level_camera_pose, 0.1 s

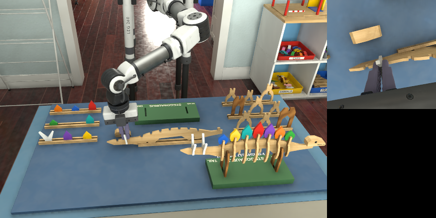R -130 677 770, 9 100 1, 99 -9 9, 5. Base. Camera 739, 0 59 81, 100 -1 0
R468669443509600501599491509005 B500500500

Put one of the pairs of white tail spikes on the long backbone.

R468668443501600500600499509000
